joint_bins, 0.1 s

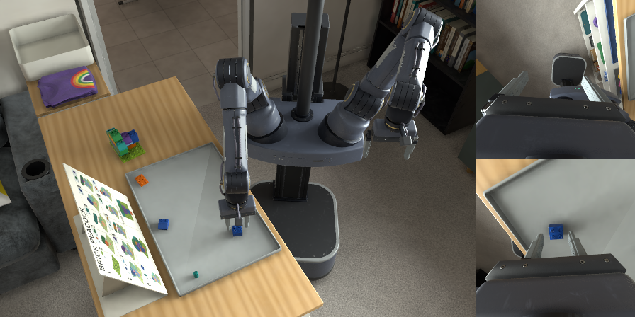R joints -14 40 -19 96 -11 46 -7, 496 -218 54, 0 0 -100, 24 -97 0, 48. L joints -13 5 1 94 -20 87 17, 387 220 309, 0 0 -100, 0 -100 0, 110. Torso joints 543. Base. Camera 1352 -136 1348, -66 -6 -75, -7 100 -1

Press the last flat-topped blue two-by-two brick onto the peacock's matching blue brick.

128 128 128 128 128 128 128 112 128 128 128 128 128 128 128 255 128 128 128 128
